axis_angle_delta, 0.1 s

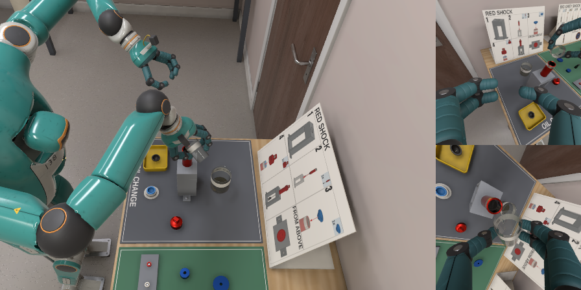R 546 -30 233, 41 19 -89, 77 46 45, 33, tips 0 -25 145, 12 25 146, -12 25 146. L 466 199 275, 74 -36 -57, -43 -90 0, 30, tips 0 24 129, 12 -23 130, -12 -23 131. Base. Camera 543 -592 972, 7 62 -78, 100 -2 7

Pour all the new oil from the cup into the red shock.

right position: 0.9 -2.6 -0.7; rotation: 0.49 0.12 -0.86 12.2; gripper: 1.8; thumb: 0.0 1.0 -0.2; index: 0.0 -1.0 -0.3; middle: 0.0 -0.8 -0.2
left position: 0.0 -0.1 0.0; gripper: 3.1; thumb: 0.0 0.0 0.0; index: 0.0 0.0 0.0; middle: 0.0 0.0 0.0
base: 0.0 0.0 0.0
